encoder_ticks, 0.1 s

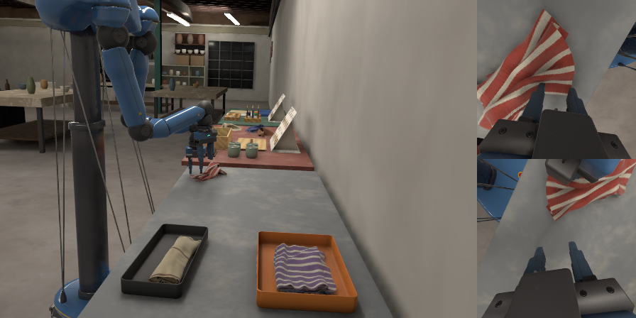R joints -43 10 99 0 -106 -92, 391 75 927, 4 3 -100, 71 71 5, 44. L joints -1 -18 110 0 -91 -83, 327 211 825, 2 0 -100, -99 -11 -2, 41. Torso joints 767. Base. Camera 612 -1744 1342, -4 97 -22, 100 5 4
1557,2167,3170,2048,840,1003,44,2033,1845,3297,2047,1012,1109,41,767,0,0,2048

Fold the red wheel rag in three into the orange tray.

1557,2167,3170,2048,840,1003,44,2032,1845,3281,2046,1029,1140,41,767,0,0,2048
